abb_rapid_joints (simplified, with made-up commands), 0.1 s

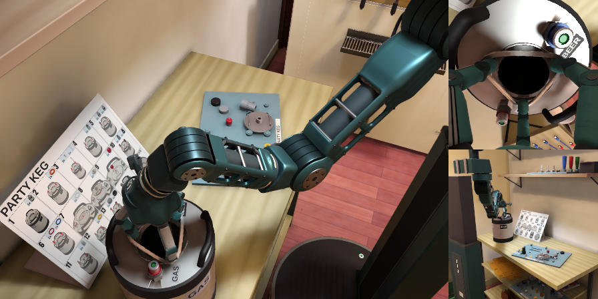R joints -39 41 88 -18 -93 -158, 518 309 1047, 0 0 -100, -99 -16 0, 82, tips 0 -50 152, 42 25 153, -43 25 153. Torso joints 743. Base. Camera 321 665 1705, 14 -67 -73, -98 -20 0
MoveAbsJ [-38.8,40.6,88.4,-18.2,-92.8,-157.5], v10, fine, tool0;
g_MoveTo 82.3;
Set_thumb [0.0,-49.6,152.4];
Set_index [42.5,24.5,153.0];
Set_middle [-43.0,24.8,152.5];
Set_torso [743.3];
Set_base [0.0,0.0,0.0];

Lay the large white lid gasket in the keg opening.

MoveAbsJ [-38.8,40.5,88.4,-18.2,-92.7,-157.5], v10, fine, tool0;
g_MoveTo 64.9;
Set_thumb [0.0,-39.3,152.4];
Set_index [33.3,19.4,153.0];
Set_middle [-34.2,19.7,152.5];
